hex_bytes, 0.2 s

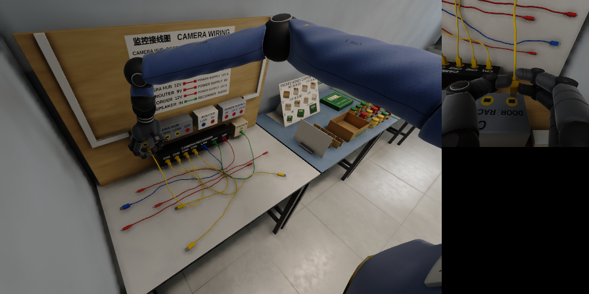R -269 608 606, -11 99 5, -78 -6 -62, 6, tips 0 -17 159, 15 8 160, -15 15 160. Base. Camera 822, 4 68 74, 100 -6 0

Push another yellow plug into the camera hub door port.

7ED7FB7FD800800800FFF800800800800800800800800800800800800
